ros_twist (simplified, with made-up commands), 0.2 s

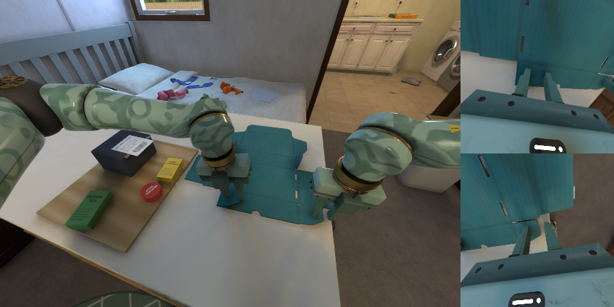R 486 -153 19, 0 7 -100, 0 -100 -7, 28. L 487 61 21, 4 -20 -98, 0 -98 20, 28. Base. Head 14 42. Camera 239 -1 391, 71 20 -67, 25 -97 -2

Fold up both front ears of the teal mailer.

right_twist: {linear: {x: 0.005, y: -0.011, z: 0.020}, angular: {x: 1.22, y: -0.17, z: -0.04}}
right_gripper: {position: 0.028}
left_twist: {linear: {x: 0.002, y: -0.005, z: -0.004}, angular: {x: 0.00, y: 0.00, z: 0.00}}
left_gripper: {position: 0.028}
cmd_vel: {linear: {x: 0.000, y: 0.000}, angular: {z: 0.00}}
head: {pan: 0.00, tilt: 0.00}
